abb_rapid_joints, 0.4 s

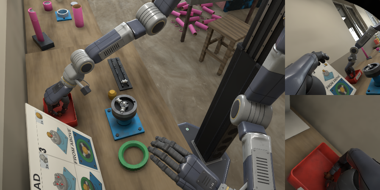R joints 1 40 -25 32 13 -29 5, 662 -110 20, 7 1 -100, 98 19 7, 4, tips 15 34 124, 16 61 125, 6 45 64, -10 42 57, -22 41 52. L joints 41 12 17 75 80 -115 -87, 388 281 205, 32 -69 -65, -44 51 -74, 96, tips 15 26 114, 21 -121 115, 4 -121 116, -13 -121 112, -29 -118 92. Torso joints 728. Base. Camera 578 496 761, -26 -61 -75, -94 33 6
T_ROB_R: MoveAbsJ [0.6,39.7,-25.0,32.0,13.2,-28.8,4.8], vmax, fine, tool0;
T_ROB_R: g_MoveTo 4.3;
T_ROB_R: Set_thumb [15.3,33.6,124.2];
T_ROB_R: Set_index [15.6,60.9,125.1];
T_ROB_R: Set_middle [6.5,44.9,64.3];
T_ROB_R: Set_ring [-9.9,42.1,57.1];
T_ROB_R: Set_little [-22.1,41.4,52.0];
T_ROB_L: MoveAbsJ [40.6,12.4,16.6,75.2,80.3,-115.1,-87.3], vmax, fine, tool0;
T_ROB_L: g_MoveTo 96.0;
T_ROB_L: Set_thumb [14.9,26.1,114.5];
T_ROB_L: Set_index [21.1,-120.8,115.0];
T_ROB_L: Set_middle [4.1,-121.1,116.2];
T_ROB_L: Set_ring [-12.8,-121.2,112.3];
T_ROB_L: Set_little [-28.6,-117.5,91.7];
Set_torso [728.0];
Set_base [0.0,0.0,0.0];

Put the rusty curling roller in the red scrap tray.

T_ROB_R: MoveAbsJ [0.6,39.7,-25.0,32.0,13.2,-28.7,4.9], vmax, fine, tool0;
T_ROB_R: g_MoveTo 12.1;
T_ROB_R: Set_thumb [15.1,27.0,124.3];
T_ROB_R: Set_index [15.5,67.8,125.2];
T_ROB_R: Set_middle [6.5,44.8,64.2];
T_ROB_R: Set_ring [-9.9,43.2,56.5];
T_ROB_R: Set_little [-21.7,40.9,51.9];
T_ROB_L: Set_thumb [15.1,27.0,113.9];
T_ROB_L: Set_index [21.6,-121.1,114.6];
T_ROB_L: Set_middle [4.1,-121.2,116.2];
T_ROB_L: Set_ring [-12.8,-121.3,112.3];
T_ROB_L: Set_little [-28.6,-118.0,92.2];
Set_base [0.1,0.0,0.0];
